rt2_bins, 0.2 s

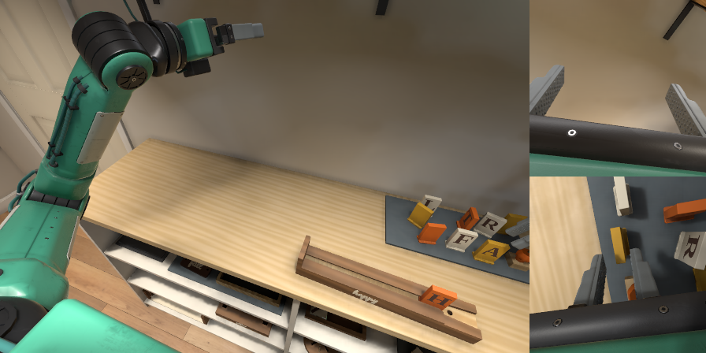R 653 -408 114, -1 34 -94, 100 -1 -1, 27. L 577 259 494, 93 -35 -7, -31 -90 32, 110. Base. Camera 134 29 595, 70 27 -66, 35 -94 0

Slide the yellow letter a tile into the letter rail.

0 129 131 114 126 128 132 192 128 128 128 128 128 128 0 128 128 128
